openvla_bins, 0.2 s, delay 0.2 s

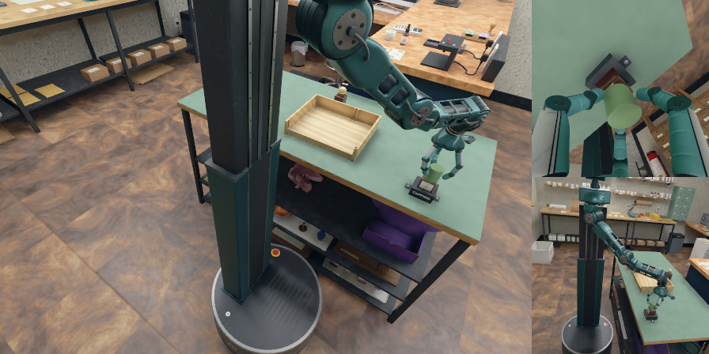R 591 -21 990, -12 88 47, -28 42 -86, 54, tips 0 -36 152, 31 18 153, -30 17 153. Base. Camera 764, 4 -71 -70

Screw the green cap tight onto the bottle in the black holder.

128 128 128 130 84 85 82 128 131 128 124 125 128 132 126 128 128 128 128
